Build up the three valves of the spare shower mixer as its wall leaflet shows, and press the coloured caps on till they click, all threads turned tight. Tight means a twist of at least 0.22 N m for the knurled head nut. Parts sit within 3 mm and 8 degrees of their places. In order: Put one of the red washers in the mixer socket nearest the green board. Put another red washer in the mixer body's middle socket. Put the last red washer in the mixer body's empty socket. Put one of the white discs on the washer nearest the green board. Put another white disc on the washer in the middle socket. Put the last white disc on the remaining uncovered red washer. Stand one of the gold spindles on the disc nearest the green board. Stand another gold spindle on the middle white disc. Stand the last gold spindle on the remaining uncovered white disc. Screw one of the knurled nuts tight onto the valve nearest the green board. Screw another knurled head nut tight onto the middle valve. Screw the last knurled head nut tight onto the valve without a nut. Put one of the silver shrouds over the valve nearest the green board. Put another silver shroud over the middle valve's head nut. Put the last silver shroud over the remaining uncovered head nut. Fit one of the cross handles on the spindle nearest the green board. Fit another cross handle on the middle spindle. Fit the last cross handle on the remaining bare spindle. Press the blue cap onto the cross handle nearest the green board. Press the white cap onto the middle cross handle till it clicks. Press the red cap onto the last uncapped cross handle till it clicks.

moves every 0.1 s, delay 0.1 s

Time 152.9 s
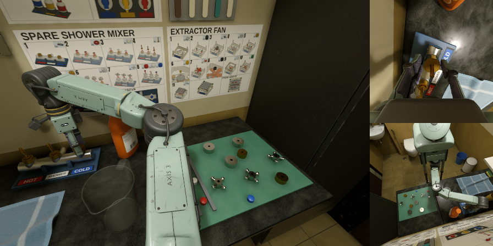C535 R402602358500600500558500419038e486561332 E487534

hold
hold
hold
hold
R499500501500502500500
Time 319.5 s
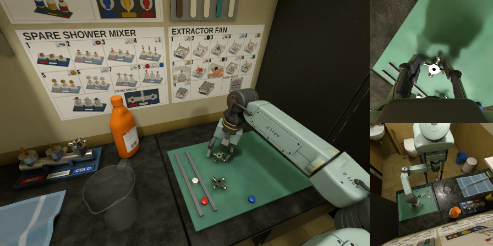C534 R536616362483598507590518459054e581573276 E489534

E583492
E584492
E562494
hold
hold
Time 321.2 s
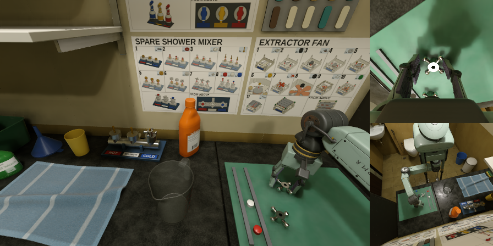C532 R582616338495600503589505454054e592571247 E510532

R499499499499492497500
R500500499499497499500
hold
hold
R500500500500501500477
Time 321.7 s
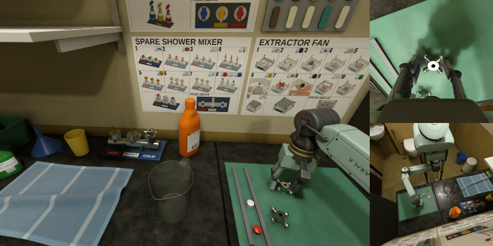C532 R582616337500600500594500467054e592570248 E510532

hold
R500500500500500500500
hold
hold
hold
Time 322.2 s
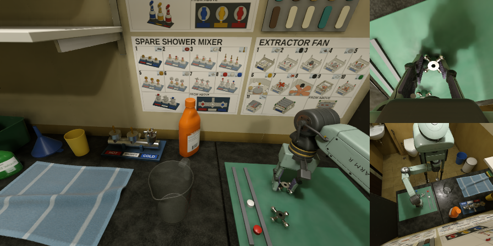C532 R582616337500600500594500466039e592570248 E510532

hold
R500500500500500500492
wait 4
R499494500
R497487501
R488477504
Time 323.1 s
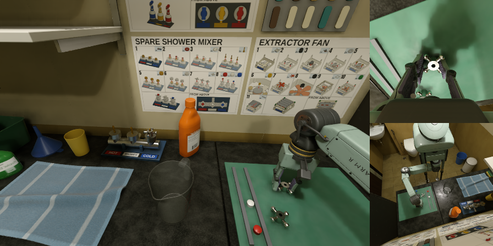C532 R582615337500600500594500466038e592569248 E510532

R478470506
R467468509500501500500
R459469511
R455473512500502500500
R453476512500503500500
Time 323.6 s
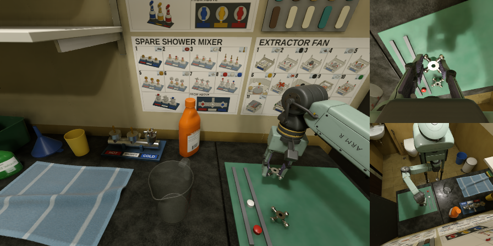C532 R566599341500600500594500465038e589558258 E510532

R451478513500503500500
R451479513500502501500e486479527
R451480513500502501500
R451482513500503500500
R451483514500503500500
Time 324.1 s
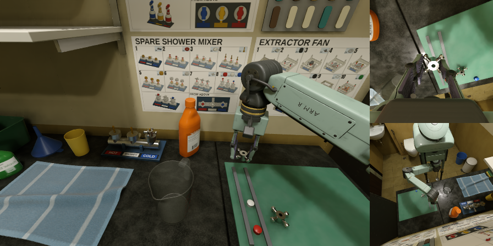C532 R540588348500600500592499460038e581547273 E510532

R451484514500503501500
R451486514501503501500
R449487514501503500500e478496536
R449490514500504500500e475498538
R449494515500504500500
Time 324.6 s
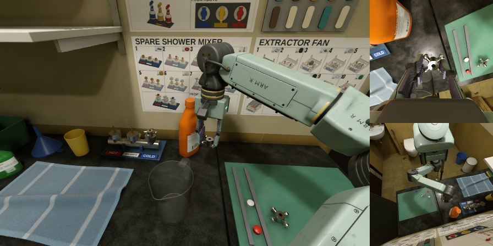C532 R512580355500600500589500455038e568542291 E510532

R448498516501505501500e470499535
R448502516501505501500e470508538
R450508519500505500500
R451512521500505500500
R452511523501508500500
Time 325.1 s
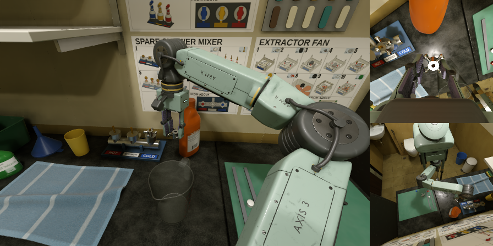C532 R488580363501600499585499447038e554543307 E510532

R453508525501511501500
R454507527501513501500
R454507529501513500500
R456506530501513500500
R458505529501513501500
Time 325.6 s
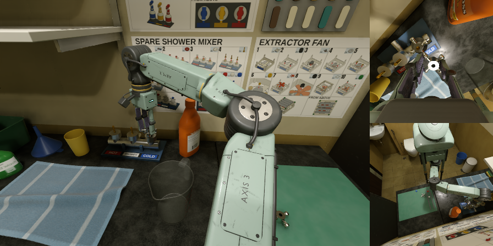C532 R460585378501600499571498430038e524545323 E510532

R463503526502510500500
R469502521502506500500
R479501514
R489501509501501500500
R496500505
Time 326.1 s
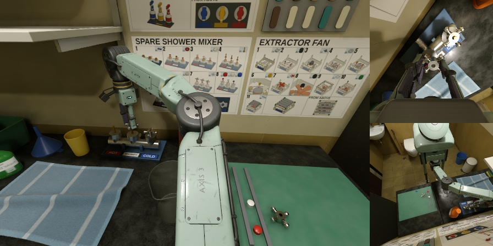C532 R443587389500600500562499421038e504548327 E510532

hold
hold
hold
hold
R499502500
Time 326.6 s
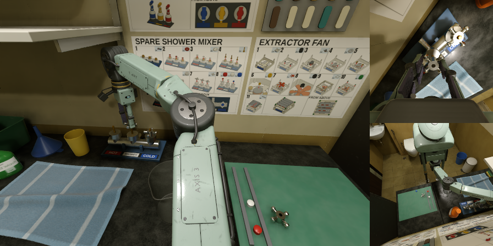C532 R442587390500600500562500421038e504548327 E510532

R499504500
R500509500
R500512500
R500515500
R500515501
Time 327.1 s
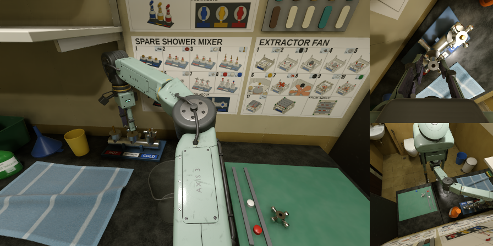C532 R442592390500600500562500421038e506550328 E510532

R501512500
R500507500
R500503500
hold
hold
R500501500500500500514
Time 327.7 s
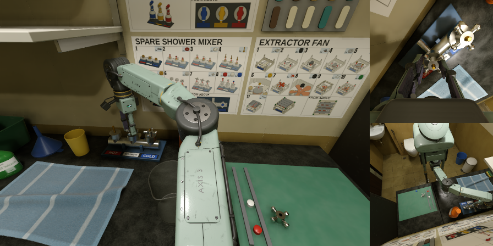C532 R442596390500600500562500421038e507552329 E510532

hold
hold
hold
hold
hold
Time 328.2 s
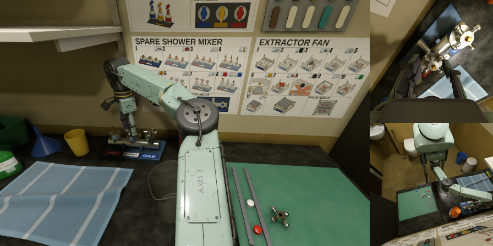C532 R442596390500600500562500421052e507552329 E510532

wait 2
R500494500
R501487499
R509479493
R520476486500501500503
R533481479500503500500
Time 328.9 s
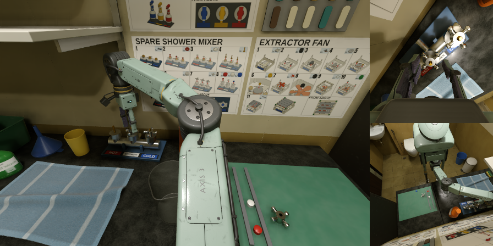C532 R446588387500600500561500421053e511548327 E510532

R541490473499504501500
R544495471499504500500
R546494469499504500500e553500482
R545493470499505500500
R546494470499507500500
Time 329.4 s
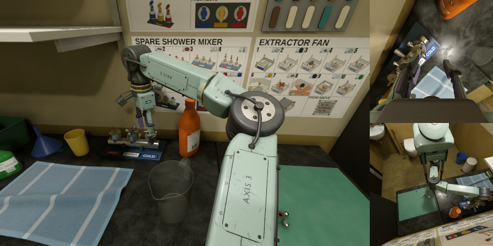C532 R467584373500600501556501417055e533544320 E510532

R545492471499508500500
R545489471499509500500
R545486471499510500500
R546484471499510499500
R545486471499509500500
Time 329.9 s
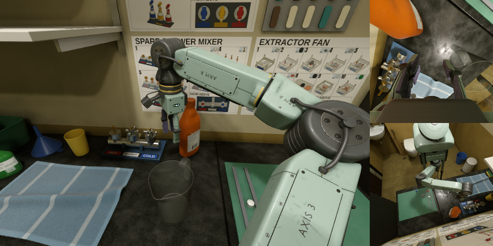C532 R493578356500600501540501408055e560541299 E510532

R547491471498509500500
R547499471498510500500
R546507472499510500500
R546512473499513499500
R545514473499516499500
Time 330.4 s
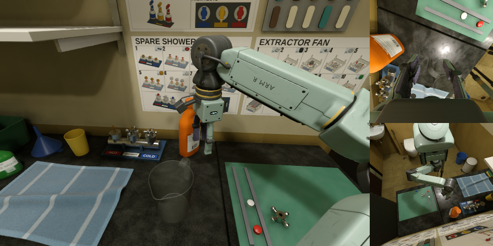C532 R518578341500600501522501402055e577544278 E510532

R545517473499517500500
R544519474499518500500e518509451
R544522475499519500500e512503448
R542523476500518500500e509506451
R541524476500518500500
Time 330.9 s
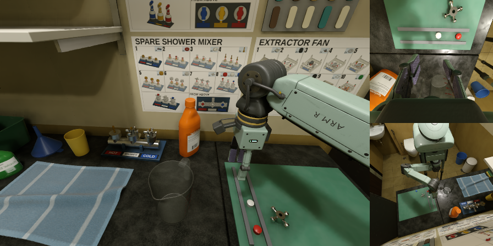C532 R542589327500600500488500401055e586549251 E510532

R541524476500518500500
R541525476499518500500
R538525478499517499500
R533524481500513499500
R525520486500508500500
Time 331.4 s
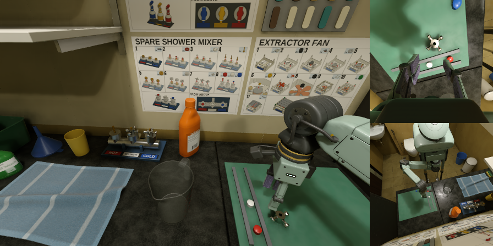C532 R563602315499600501458500409055e588558230 E510532

R517517491
R509513495
R503507498500500499500
hold
hold
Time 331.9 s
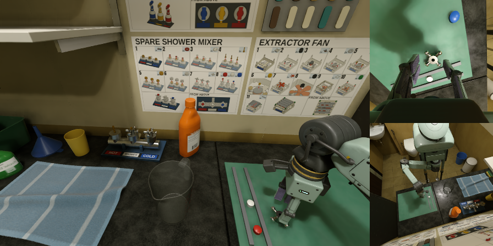C532 R567608313500600500455500411055e589562226 E510532

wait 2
R500503500
R500508500
R500513500
R500516500
R500514500
